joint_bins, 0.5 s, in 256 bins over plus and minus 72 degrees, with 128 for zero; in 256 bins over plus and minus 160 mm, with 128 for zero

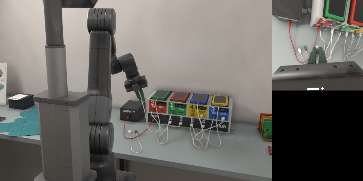R joints -12 26 95 -25 47 13, 571 -22 182, 30 -25 -92, 19 -93 32, 7. Torso joints 451. Base. Camera -848 -440 641, 92 29 -27, 31 -95 1

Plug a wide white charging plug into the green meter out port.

136 141 136 57 141 177 1 128 128 128 128
